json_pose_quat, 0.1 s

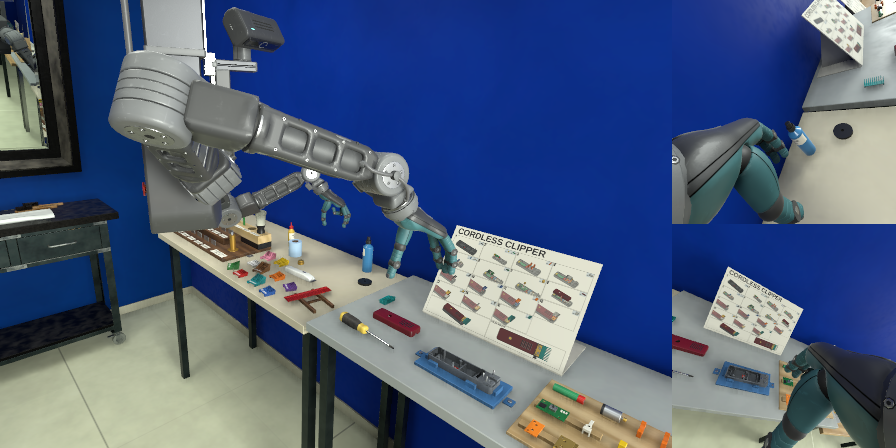R 392 -509 1218, 0 0 -100, 100 0 0, 96, tips 15 -12 123, 21 106 124, 4 106 125, -13 107 122. L 566 321 1048, -2 1 -100, -91 41 2, 62, tips 15 -8 124, 24 -85 126, 6 -85 125, -10 -41 66. Base. Camera -50 -1126 1534, 38 88 -30, 92 -39 3
{"right": {"position": [0.392, -0.509, 1.218], "rotation": [0.000, 0.707, 0.707, 0.000], "gripper": 0.096, "thumb": [0.015, -0.012, 0.123], "index": [0.021, 0.106, 0.124], "middle": [0.004, 0.106, 0.125], "ring": [-0.013, 0.107, 0.122]}, "left": {"position": [0.566, 0.321, 1.048], "rotation": [0.003, 0.541, -0.841, -0.009], "gripper": 0.062, "thumb": [0.015, -0.008, 0.124], "index": [0.024, -0.085, 0.126], "middle": [0.006, -0.085, 0.125], "ring": [-0.010, -0.041, 0.066]}, "base": [0.000, 0.000, 0.000]}

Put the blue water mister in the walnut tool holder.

{"right": {"position": [0.392, -0.509, 1.217]}, "left": {"position": [0.610, 0.286, 1.048], "rotation": [0.002, 0.526, -0.850, -0.005], "index": [0.023, -0.085, 0.126]}}
